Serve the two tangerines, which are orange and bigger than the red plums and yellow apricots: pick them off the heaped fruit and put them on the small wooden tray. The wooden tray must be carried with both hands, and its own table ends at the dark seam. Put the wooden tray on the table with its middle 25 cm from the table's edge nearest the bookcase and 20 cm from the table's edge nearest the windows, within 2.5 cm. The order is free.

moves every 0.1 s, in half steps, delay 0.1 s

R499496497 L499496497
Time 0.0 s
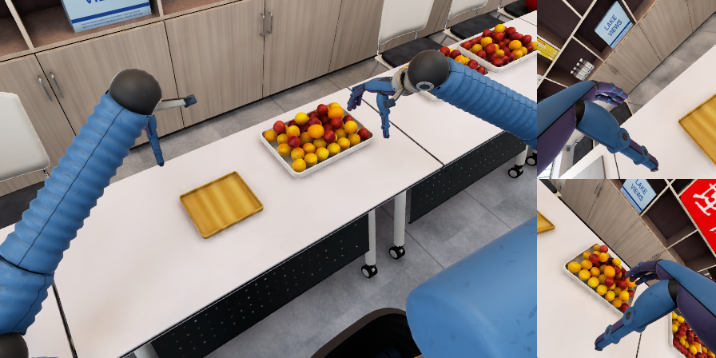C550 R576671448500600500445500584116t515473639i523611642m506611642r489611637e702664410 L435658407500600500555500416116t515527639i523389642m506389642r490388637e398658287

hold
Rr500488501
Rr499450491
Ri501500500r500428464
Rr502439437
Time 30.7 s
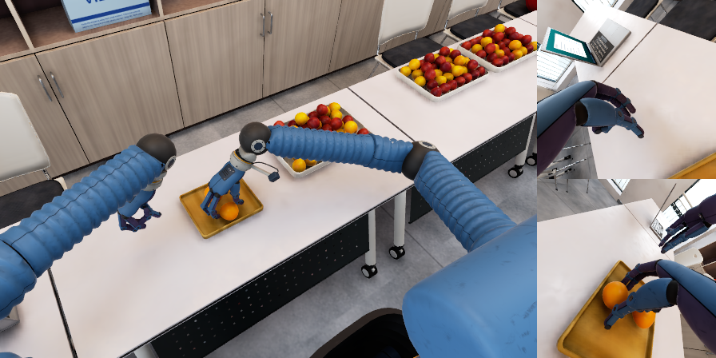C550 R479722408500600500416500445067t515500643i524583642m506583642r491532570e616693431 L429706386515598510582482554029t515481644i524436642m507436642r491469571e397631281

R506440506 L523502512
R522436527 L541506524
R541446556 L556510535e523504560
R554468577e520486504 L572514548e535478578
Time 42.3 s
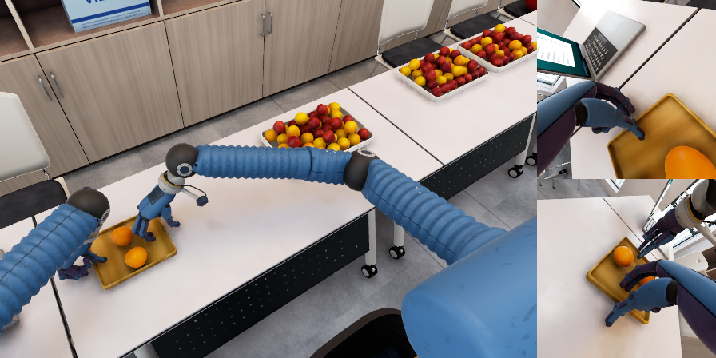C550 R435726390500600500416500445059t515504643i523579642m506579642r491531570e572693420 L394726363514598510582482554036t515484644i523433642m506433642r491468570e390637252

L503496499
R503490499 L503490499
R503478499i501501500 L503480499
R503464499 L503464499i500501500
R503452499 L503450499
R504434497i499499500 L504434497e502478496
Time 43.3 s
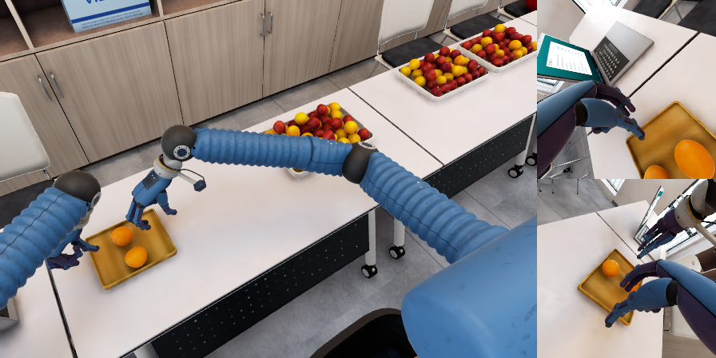C550 R436708388500600500417500445060t514503643i523579642m506579642r491531570e571685422 L395708361515598510582482554036t515484644i524433643m506433642r491468570e391631248

R521428468 L523428469e503480474
R520450472 L520450472
R516464479 L515464481
R510480490 L510478490
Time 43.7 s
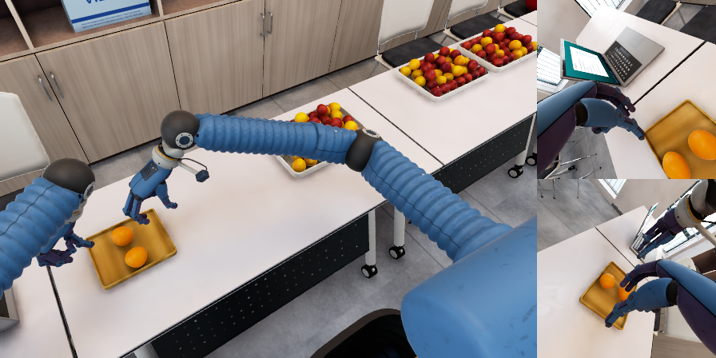C550 R439693383500600500416500445060t514503643i523579642m506579642r491531570e571677424 L398693356514598510582482554036t515484644i524433643m506433642r491468570e391626242

R505490496
hold
hold
hold
hold
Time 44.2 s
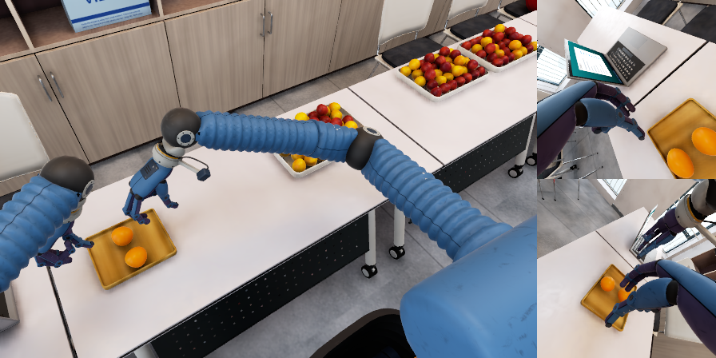C550 R440691382500600500416500445060t514503643i523579642m506579642r491531570e571676425 L399691354515598510582482554036t515484644i524433643m506433642r491468570e391625241

L504496500
R506496501 L506496501
L506496501
hold
hold
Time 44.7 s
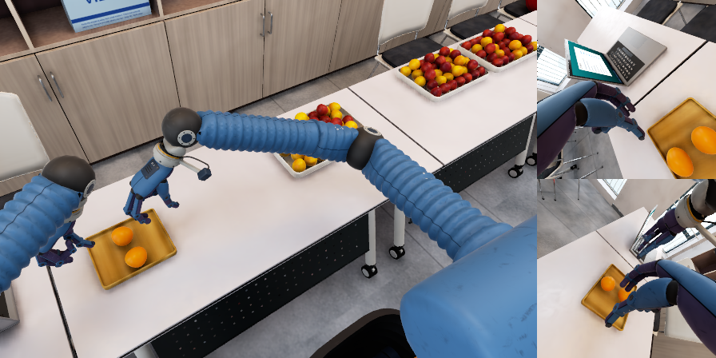C550 R441691382500600500416500445060t514503643i523579642m506579642r491531570e571676425 L400691355515598510582482554036t515484644i524433643m506433642r491468570e391625241

hold
hold
hold
hold
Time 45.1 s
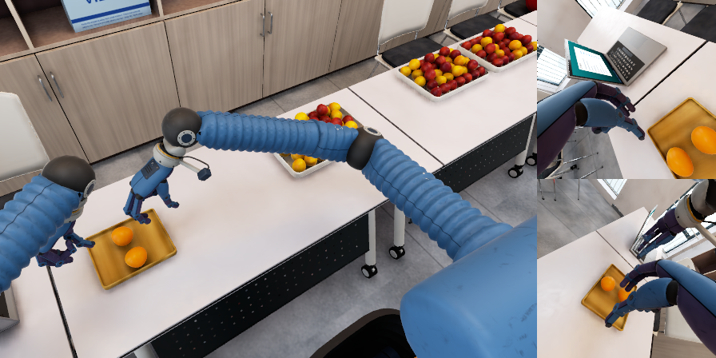C550 R441691382500600500416500445060t514503643i523579642m506579642r491531570e571676425 L400691355515598510582482554036t515484644i524433643m506433642r491468570e391625241

hold
hold
hold
hold
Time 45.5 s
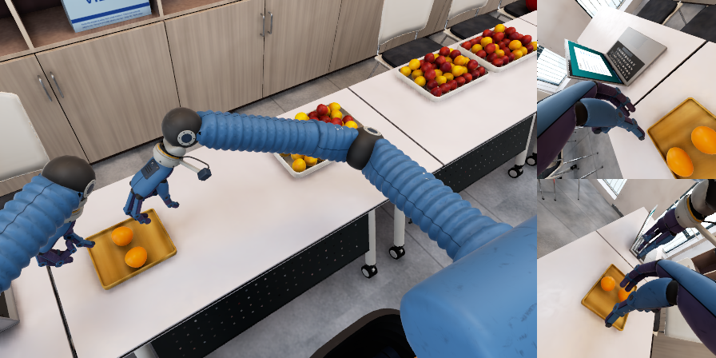C550 R441691382500600500416500445060t514503643i523579642m506579642r491531570e571676425 L400691355515598510582482554036t515484644i524433643m506433642r491468570e391625241

done
